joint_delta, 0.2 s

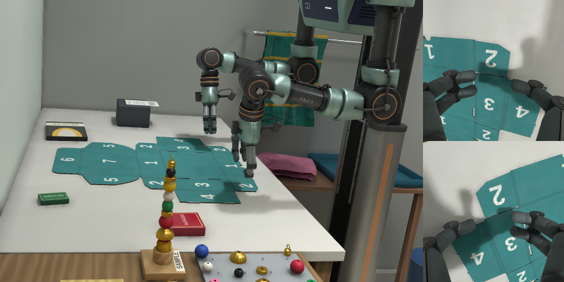R joints -10 0 109 13 -103 -72, 341 -184 848, -8 23 -97, 28 94 19, 47, tips 0 -34 133, 12 31 130, -12 31 130. L joints -10 0 110 15 -104 -88, 344 179 859, -8 -25 -97, 1 97 -25, 46, tips 0 32 130, 12 -30 130, -12 -30 130. Torso joints 831. Base. Camera 758 1385 1270, -25 -93 -27, -97 23 11

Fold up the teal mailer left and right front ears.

R495494485506500399488t500505497i500496499m500497499 L512492456488501497501t500500500i500500500m500500500 B500500500
